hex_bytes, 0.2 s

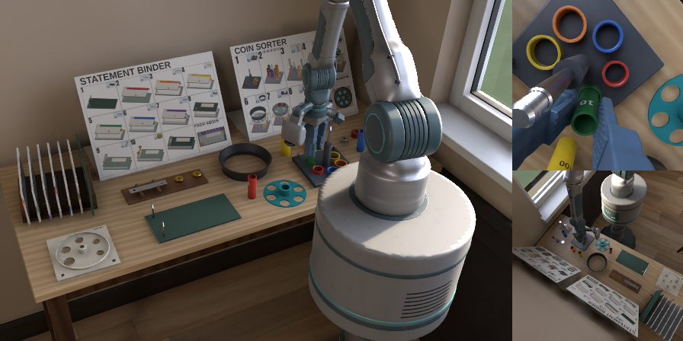R 189 1008 1474, -1 100 1, -60 0 -80, 22. Base. Camera 1076, 2 59 81, 100 -3 0

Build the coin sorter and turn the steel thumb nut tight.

80080180080C8048019D9800800800
